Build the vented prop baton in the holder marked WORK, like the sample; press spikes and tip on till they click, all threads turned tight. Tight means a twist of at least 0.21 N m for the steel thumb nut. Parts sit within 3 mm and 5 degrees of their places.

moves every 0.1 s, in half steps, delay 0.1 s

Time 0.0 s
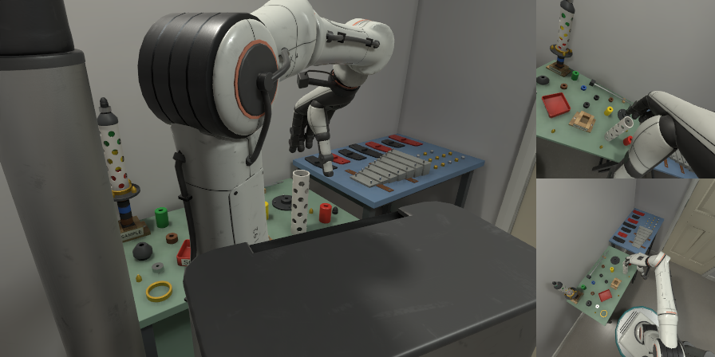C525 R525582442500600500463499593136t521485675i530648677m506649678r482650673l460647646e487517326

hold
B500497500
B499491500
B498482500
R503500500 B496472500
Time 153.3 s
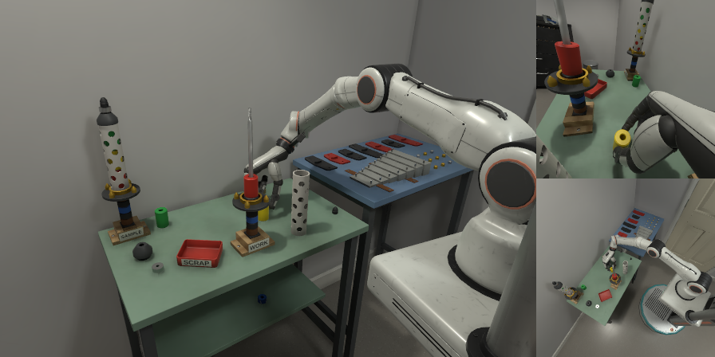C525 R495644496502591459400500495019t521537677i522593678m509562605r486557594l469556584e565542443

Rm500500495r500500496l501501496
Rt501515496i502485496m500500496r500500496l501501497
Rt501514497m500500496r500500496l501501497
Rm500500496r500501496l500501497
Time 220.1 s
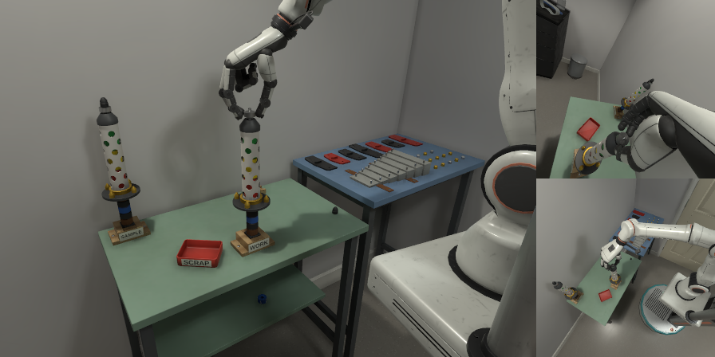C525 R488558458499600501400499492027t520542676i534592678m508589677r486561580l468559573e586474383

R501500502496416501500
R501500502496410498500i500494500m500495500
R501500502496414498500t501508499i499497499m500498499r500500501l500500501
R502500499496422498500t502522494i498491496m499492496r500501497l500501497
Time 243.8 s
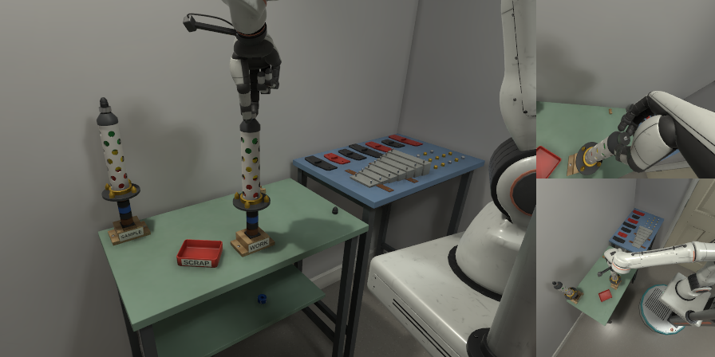C525 R488559457502600501497499600029t521541676i534590677m509592678r486559582l469559575e582474374

R506496500501436504500i500496500m500495500
R503496500501464504500t500501500i499500500m500499500
Rt501514496i499494498m500493497r500501497l501500498
Rt502527491i498488496m499488494r500500496l501501496
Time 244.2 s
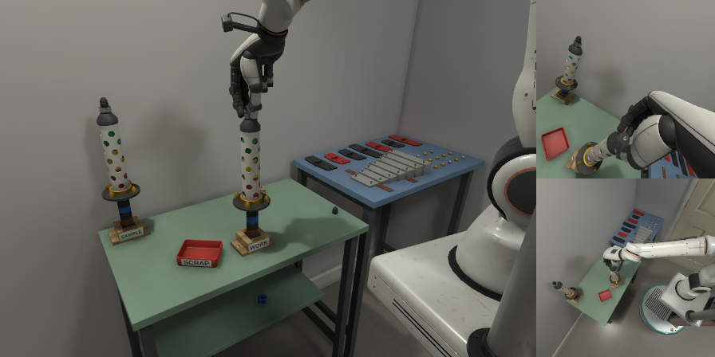C525 R488558457500600501454499589023t522544677i534587678m509589678r486557594l469556585e591472371

Rt502524492i498489496m499489495r500500496
Rt501518495i499493498m499490496r500500496l501501496
Rt501520494i499492498m500488496r500500496l501501497
R503494500m500489496r500500496l501501497
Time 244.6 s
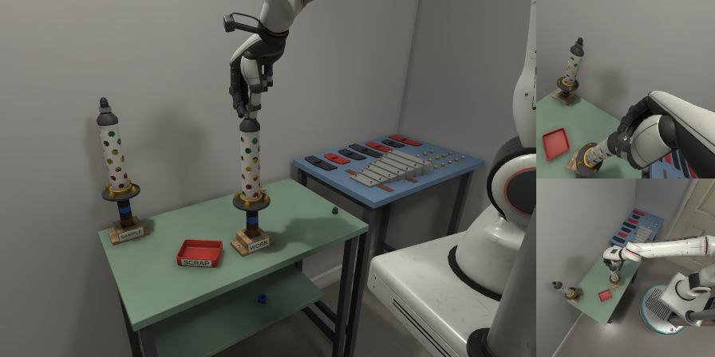C525 R488558457500600501453499588018t522547676i533584677m508588678r486557589l470557580e591472371

Rt501519494r500501496l500501497
Rt501518495i499493498r499501496l500500497
Rt501516495i499494498m500490496r499501496l500501497
Rt500515495i499495498m500491496r499501496l500501497
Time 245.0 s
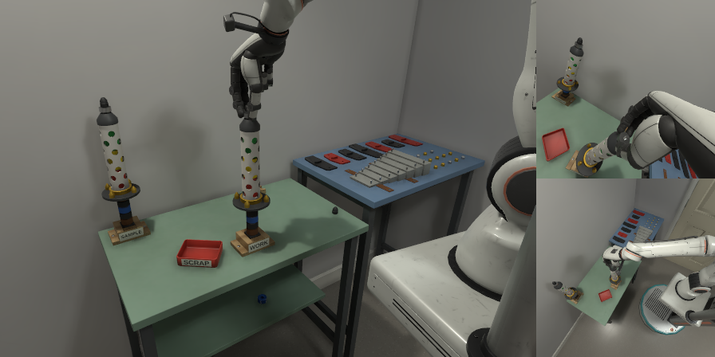C525 R488558457499600501453499588018t522547676i534584677m509588678r486558584l470558576e591472371

Rt500514496l500501497
R503496500500516500500t501522493i498491497m499488495r500502498
R503496500500544500500t501524492m499487494
R502496499500566500500t502527490i498489496m499485493r500502499
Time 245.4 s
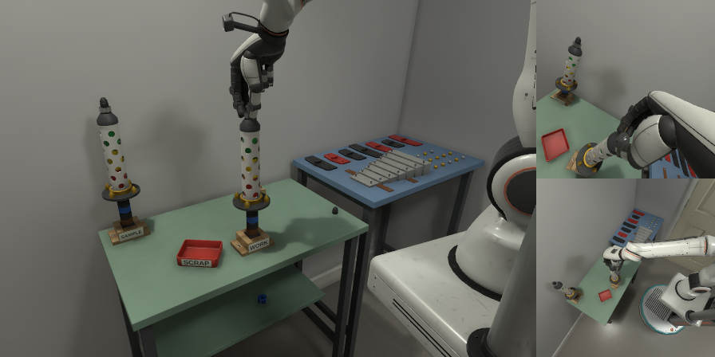C525 R488558457499600501458499591019t522546676i534584677m509588678r486559581l469559573e590472371

R500496500502582499500t503531488i498488495m499483492
R500494500502590499500t504535486i497485495m499481492
R500494500502592499500i497486495
R500494500502592499500m499481491
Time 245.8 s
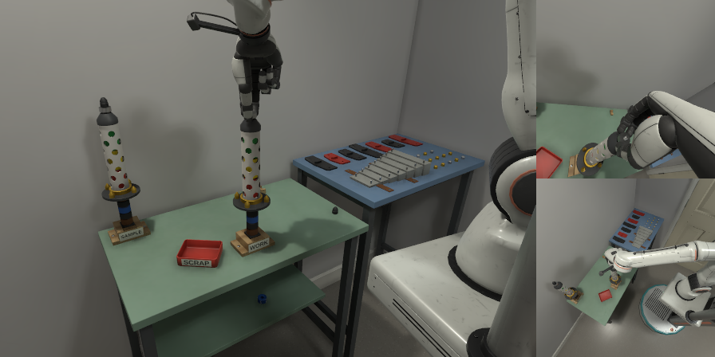C525 R488559457499600501513499599017t521547676i533584677m509588678r486560580l469559572e579474375

R500494500500590497500
R500494500499586498500t503532488m499482492l500501500
R500494500499582498500t501516495i499493497m500491496
R503494500499574498500t500499500i500501500m501500500l500499500
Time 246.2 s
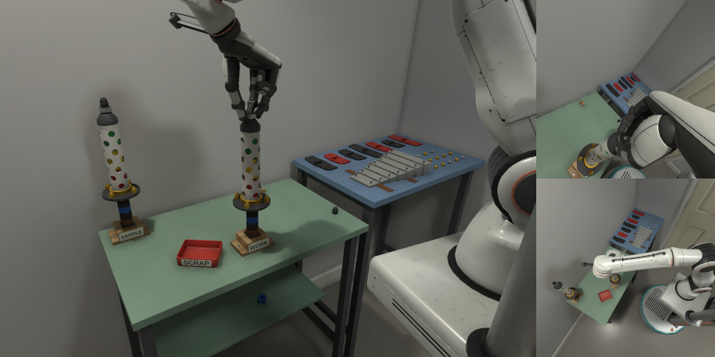C525 R488558457500600502572499569017t521548676i533584677m508588678r486560580l469559572e560484384

R503496500499558498500m500501500l500499500
R503496500499508498500t501499500i500502501m500501500
R503500497497456500500t501499500i500503500m499501499
R506498495497430500500t500497500i500504500m500502499
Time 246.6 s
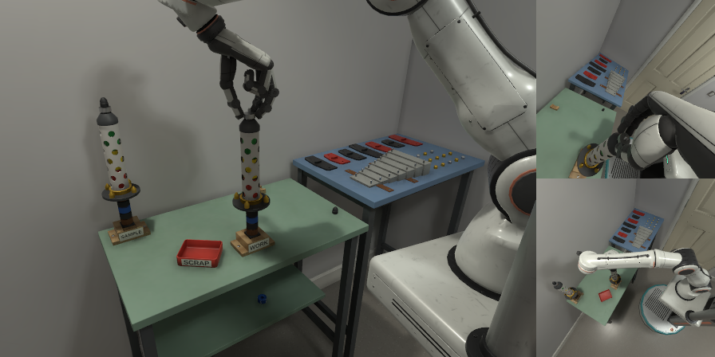C525 R487558458502600501591498541022t521545676i533585677m509591679r486561580l468559572e550492391

R505498496500420500500t500496499i500504499m500503499
R503498497501414502500t500497500i500503500m500501500
R505498496501410502500r500499502l501500502
R505498496500408500500t500502501i501500501m500497500r500497514l502497512
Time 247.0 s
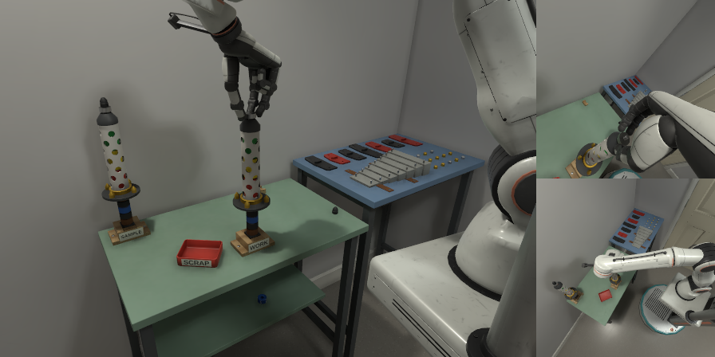C525 R488558458501600501555498584029t521542676i533590677m509594678r486561580l468559572e565480381

R505498496498408501500t500504501i501497501m500495500r500497514
R503498497500408503500l501498509
R504496499501416504500t500505500i500495500m500495500
R506498498500426503500t500506498i499497499m500498499
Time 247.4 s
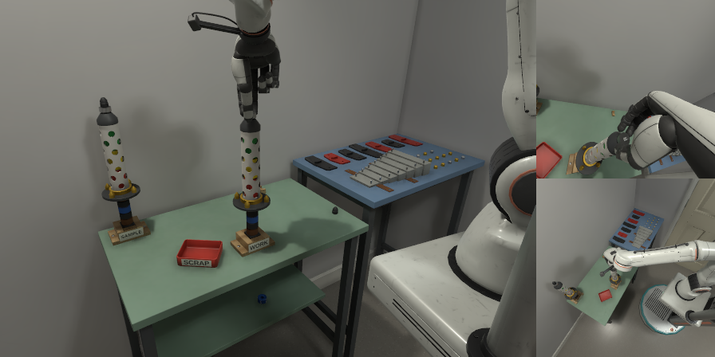C525 R488558457502600501489500599024t521544677i534588678m508590678r486557593l470556584e584473374

R504498499500466503500t502519494i498492497m500492496r500500497l500500497
R504496502501522504500t503531488i497486494m500487493r500500496l501500496
R500496500503560503500t503536485i497482493m499483492r500500496l501501496
R500496500501582502500t504535486r500500496l501501496
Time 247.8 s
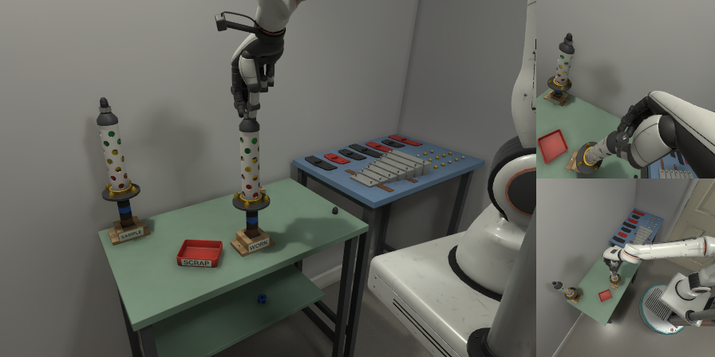C525 R488558457500600501467500594019t521547676i533586678m509588677r486557591l470556582e589472372

R500496500501590502500r500500496l501501496
R500496500502592499500t507534487r500500496
R500494500500592497500i497483494m500482493r500501496l500501497
R500494500500590497500t509534487r500501496l500501497
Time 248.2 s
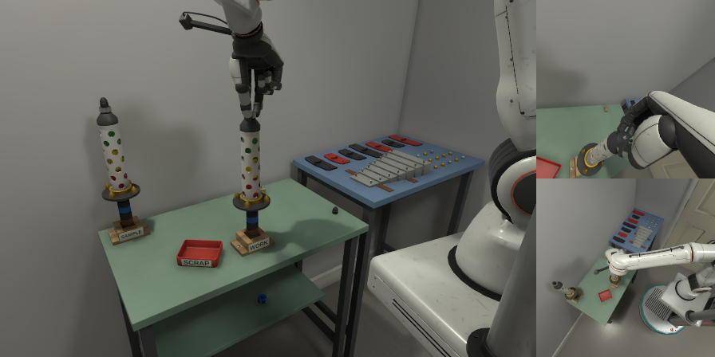C525 R488558457499600501530499595017t518549675i534585677m508588677r486557587l470557577e575476377

R501496502499588498500t509532488m500483493
R501496502499584498500t504516495i498492497m500492496r500500499l501500500
R501494502499576498500t501500500i500501500m500500499r500499502l500499502
R502496499500566500500t502499500i500502500m500500499
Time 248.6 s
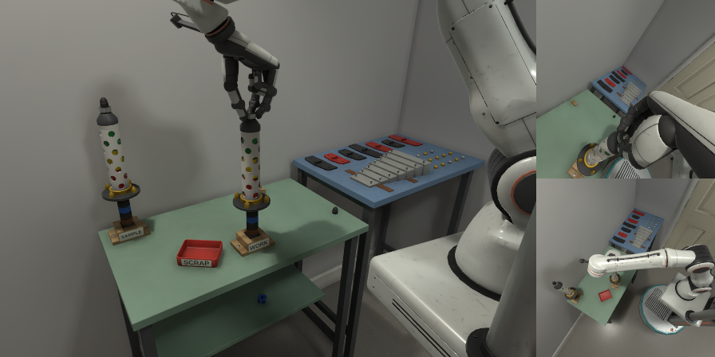C525 R488558458501600501581499559017t515548675i534584677m508589678r486558583l470558575e556487387

R503496497498538501500t505498500i500503500m500500499r500500502
R504500499497514500500t502499500i500503500m500500499
Rt501498500i500504500m499502500
Rt500497500m499502500
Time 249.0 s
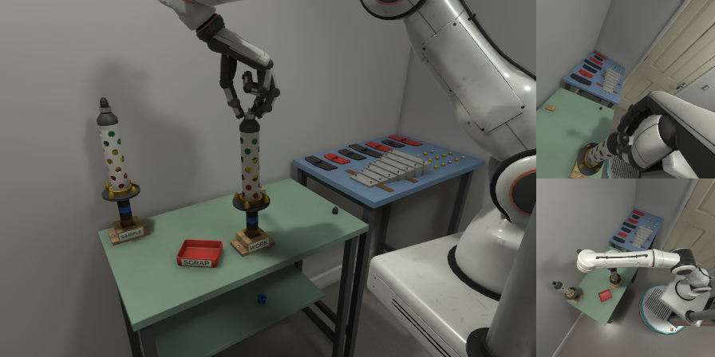C525 R488558458501600501595499531023t517545676i535587677m508592677r487557585l469557577e548494393

Rt500498500m499502500
Rt500498500m500501500r500500501l501500501
R503500497t502498500i499501500m501499500r500500503l500500502
Rt503498501i499502501l500500504
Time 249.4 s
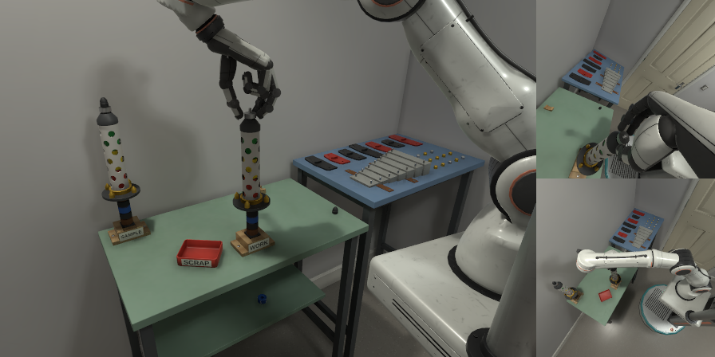C525 R488558458501600500595499531028t517543676i535590677m507594677r487557586l470557577e548494393

Rt503498501m502499500r499500503l500500504
Rr499500503
Rr500500503l500500502
Rr500500503l500500502
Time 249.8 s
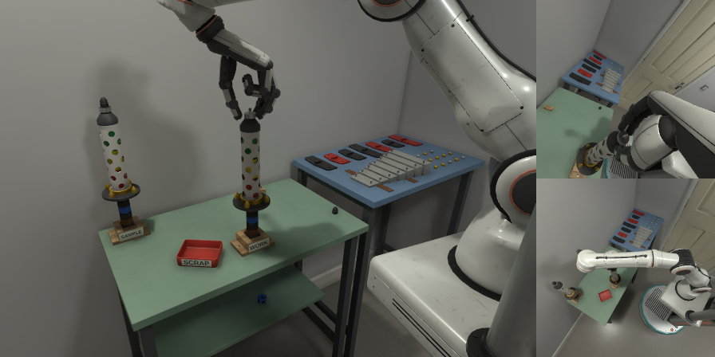C525 R488558457501600500595499531031t520540677i534592678m509593678r486557590l469557581e548494393

R503498497500482500500l501499502
R503498497500454500500m500499501
R505496496500434500500
R504496499501424502500m500499500
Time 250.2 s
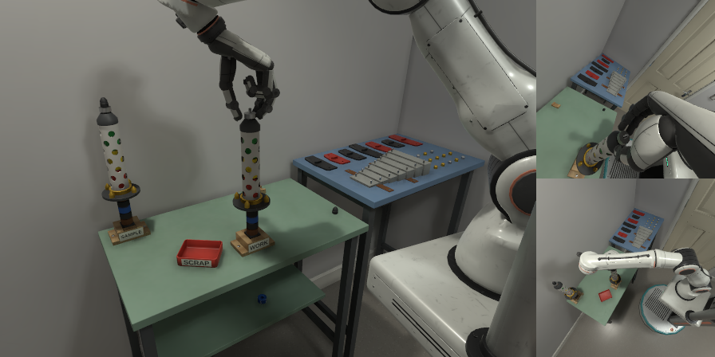C525 R488559457502600500589498546031t521540677i534592678m509593678r486557593l470556584e551491390

R503496497501416502500r500500501
R505496496501414502500l500500501
R505496496501412502500
R503496497500408503500
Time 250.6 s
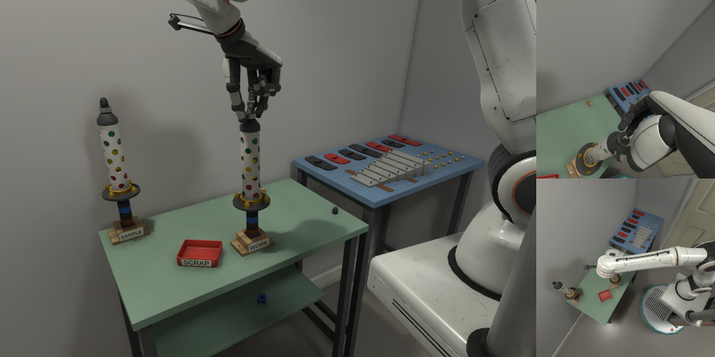C525 R488559457502600501547499588031t521540677i534592678m509592678r486557593l470556584e568479380

R504496499500406503500t501500500
R506496498500410503500t501506500i500495500m500495500
R506496498501422504500
R504496499501436504500i500494500m500495500
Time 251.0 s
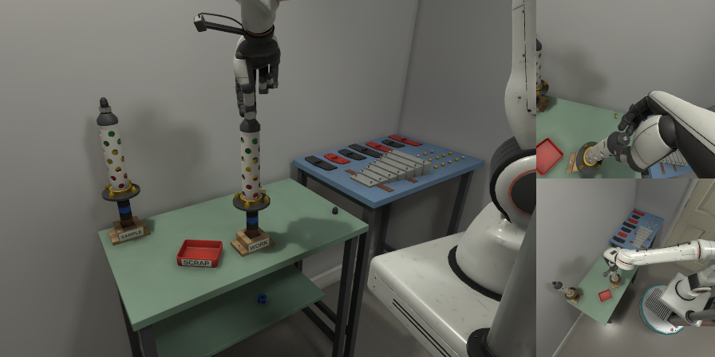C525 R488559457501600500481500598029t521541677i534591678m509591678r486557594l470556585e585473373

R504496502501464504500t500501500i500499500m500499500
Rt501514496i499494498m499493497r500500498l500500498
Rt502526491i498489496m499488494r500500496l501500496
Rt502528490i498488496m499487494r500500496l501501496
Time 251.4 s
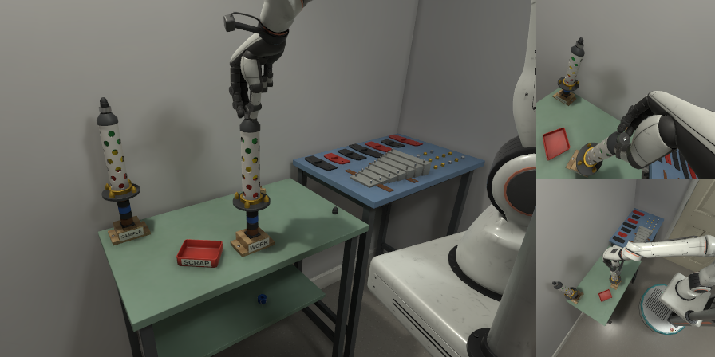C525 R488558457500600501453499588021t522545677i533586678m509589678r486557593l470556584e591472371

Rt500520494i499492498m500489496r500500496l501501496
Rt500516495i499493498m500490496r500500496l501501496
R503494500r500500496
Rt499515495i499494498r500501496l500501497
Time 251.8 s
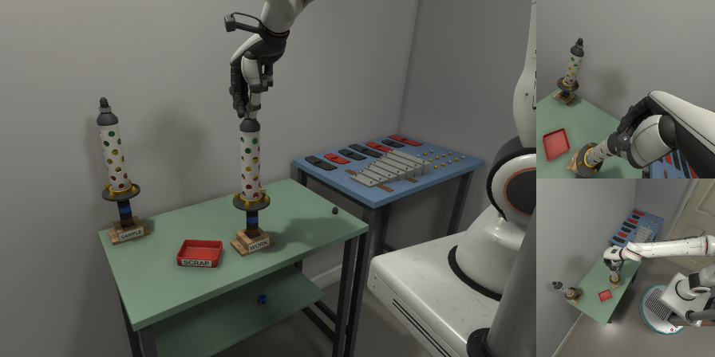C525 R488558457499600501453499588018t522547676i533584678m509588678r486557588l470557579e591472371

Rt499514496m499491497r500501496l500501497
R503494500t499516495m499490496r500501496l500501497
Rt500518495i499493498m500489496r499501496l500501497
Rt500519494l500501497
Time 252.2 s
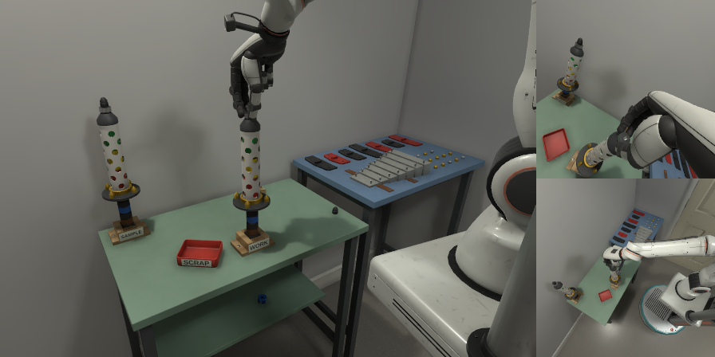C525 R488558457499600501453499588018t522547676i534584677m508588678r486558583l470558575e591472371

Rr499502498
R503496500500518500500t502530489i498488495m499483492r500502499
R502496499500544500500t502535486i497485494m498480491r500502499
R500496497502566499500t503537485i497485494m498479490r500502499
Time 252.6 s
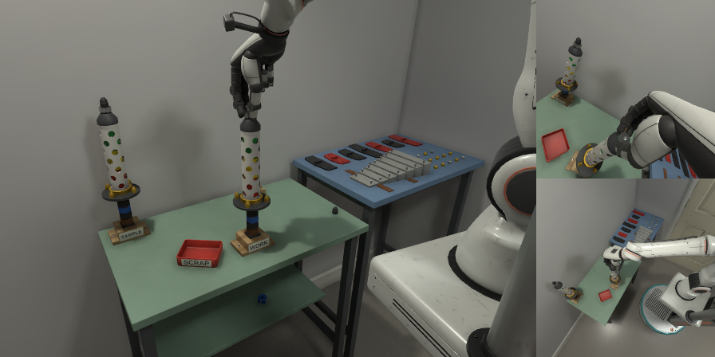C525 R488558458499600501457499590018t521547676i534583677m509589678r486559580l469559572e590472371

R500494500502582499500t505537485
R501494502500592500500t509537486i498489496m499477490
R501496502500594500500t513537486i498492498m499475489
R502496499500592497500
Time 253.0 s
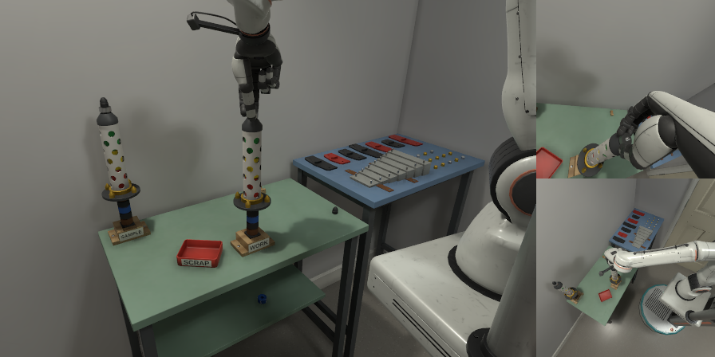C525 R488558458499600501513499599015t512548675i533577675m509592679r486561579l469559572e579474375

R502496499500592497500t516535486i498495498m499472487
R502498499499590498500t507530488i499498499m499475489
R502502499496582498500t499503499i500497499m500501501
R502506496497574497500t496484505i500501500m501518508r500499502l500499502
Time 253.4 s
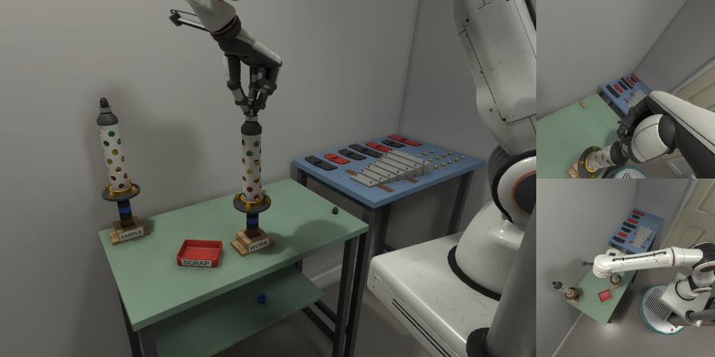C525 R488557458500600502572499569000t524565671i532579676m508574672r486561579l469559572e560483384

R502506496497558497500t497478505i501509501m500520506r500497509l501497508
R503504497499506498500t498478504i501513501m500519503r500499507l500499506
R505504496497458500500t499481503i501512502m500507500r500499504l500499504
R506498495497430500500t500492501m500500499r500497505l500500502
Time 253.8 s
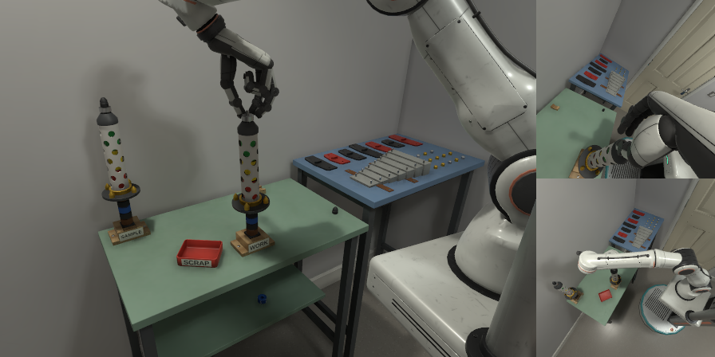C525 R487558458501600501591498541022t521546676i533586677m509594678r486559586l469557578e551491390

R505498496500420500500t500498500m500496500r500497505l501500503
R503498497500414500500r500499506l501500502
R505498496500412500500t500502500r500500503l501500502
R505498496500408503500t500505500i500497500m500497500r500501502l501499504
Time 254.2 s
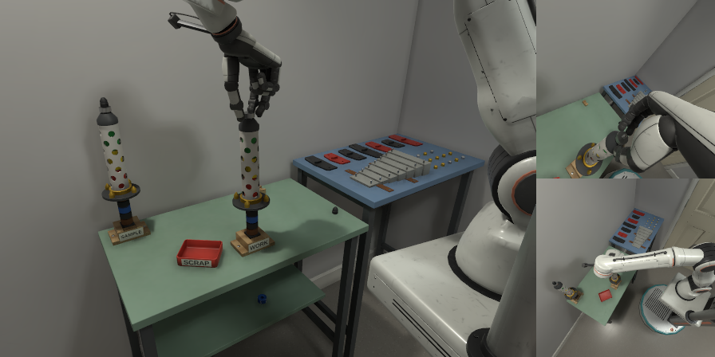C525 R488558458502600501555498584032t521539677i533592678m509593678r486556592l469557581e565480381

R505498496500408503500t500505500i500495500m500494500
R506498498500408503500t500505500i500495500
R506498498500416503500t501500500i500495500m500494500
R506498498500426503500t501513496i499495498m500495497r500500498l500500498
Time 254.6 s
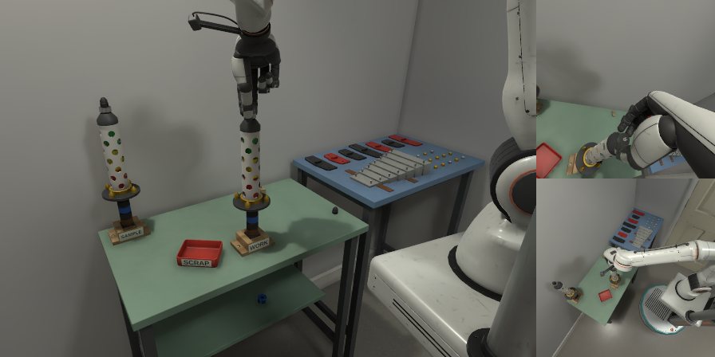C525 R488558458501600500489500599024t521543677i533588678m509589679r486557594l470556585e584473374

R504498499503466503500t502527491i498489496m500489494r500500496l500500496
R504498502503522503500t503538485i497485494m499486492r500500496l501500496
R502496499500560503500t502535486m499485493r500500496l501501496
R499496498501582502500t503535487i497483494m499483493r500500496l501501496
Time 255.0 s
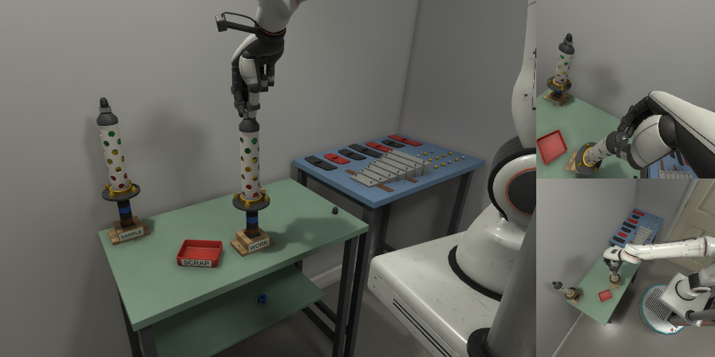C525 R488558457500600501467499594019t522547676i533586677m509587677r486557590l470556581e589472372

R500496500501592502500t505533487m500482492r500500496
R500496500502594499500t510533487r500501496l500501497
R501496502500592497500t515534487i498487495m499480491r500501496l500501497
R500496500499590498500
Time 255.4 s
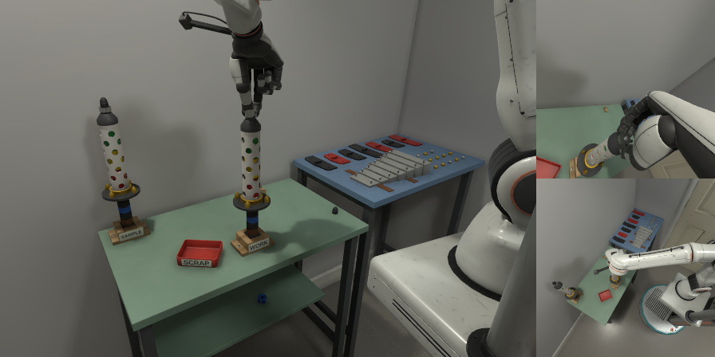C525 R488558457499600502529498596016t511548675i533582677m509589678r486557586l470557577e575476377

R502496499499588498500t517532488m499480491r499501497l500501498
R504498499500472500500t509516496i498495498m500490496r500500499l500500499
R504498499500434500500t503499501i499501501m500499500r500500502l500500501
Ri499503501m500501500
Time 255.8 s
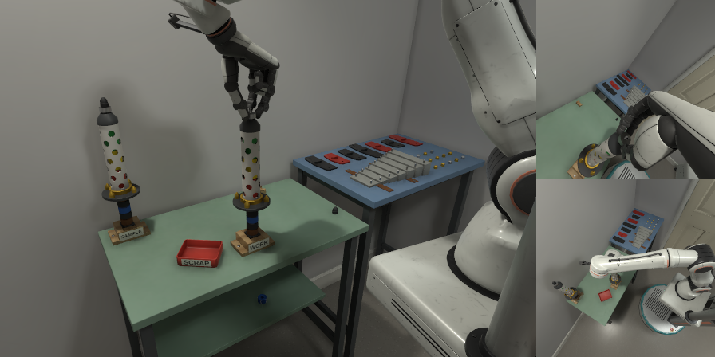C525 R487558458501600502565498576015t509549674i534581676m509590678r486558582l469558574e562482383

Rt499498500i499502500
Rt500499499i500502499m500502499
Rt500497499i500503499m500503499
R506498498500490500500t500496500i500504500m500504500
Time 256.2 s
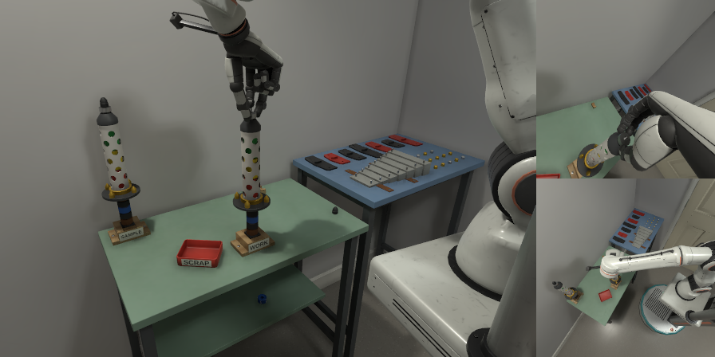C525 R488558458500600502548498588022t511545675i534585677m509592678r486558585l469558576e568479380

R503500497499472498500t500497500i500504500m500502500
R502500499499454498500t500499500i500501500m500499500
R502498499499442498500t504499501i500502501r500500503l501498503
R503496497500452500500t507499501i500502501r500498504l501498505
